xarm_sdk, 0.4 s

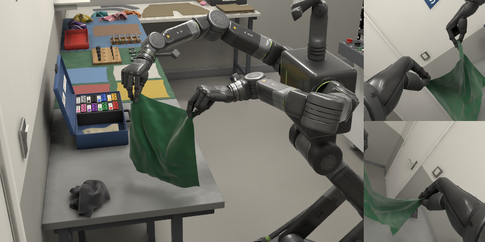R 665 27 1168, 24 34 -91, 52 74 41, 0, tips 16 43 124, 24 52 126, 5 44 124, -10 43 56, -22 42 51. L 505 182 1165, 67 6 -74, -74 -7 -67, 0, tips 15 -40 125, 24 -47 125, 8 -50 127, -10 -43 56, -22 -42 51. Base. Camera 802 1525 1808, -18 -88 -44, -98 20 -1
right.set_servo_cartesian([665.1, 27.3, 1168.0, 155.6, -0.1, 144.9])
right.set_gripper_position(0)
right.move_thumb(16.1, 42.8, 124.5)
right.move_index(24.2, 51.6, 126.1)
right.move_middle(4.8, 44.2, 124.1)
right.move_ring(-10.0, 42.9, 55.9)
right.move_little(-21.9, 42.1, 50.8)
left.set_servo_cartesian([505.3, 182.5, 1164.8, -137.9, -0.2, -85.1])
left.set_gripper_position(0)
left.move_thumb(14.7, -39.7, 124.7)
left.move_index(24.2, -47.0, 124.7)
left.move_middle(8.3, -49.5, 126.5)
left.move_ring(-10.1, -42.7, 55.8)
left.move_little(-21.9, -41.7, 50.8)
base.move(0.0, 0.0, 0.0)

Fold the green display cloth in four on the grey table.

right.set_servo_cartesian([666.0, 27.7, 1167.4, 155.6, -0.2, 144.8])
right.move_thumb(17.0, 62.6, 116.0)
right.move_index(20.1, 37.8, 120.6)
right.move_middle(4.8, 38.1, 120.5)
right.move_ring(-10.1, 43.2, 55.7)
right.move_little(-21.5, 42.1, 50.8)
left.set_servo_cartesian([506.1, 182.8, 1164.3, -138.0, -0.1, -85.1])
left.set_gripper_position(2)
left.move_thumb(16.8, -60.1, 116.7)
left.move_index(20.7, -39.3, 121.2)
left.move_middle(4.8, -37.9, 119.9)
left.move_ring(-10.6, -42.1, 56.3)
left.move_little(-21.5, -41.7, 50.9)
base.move(-0.1, 0.0, 0.0)
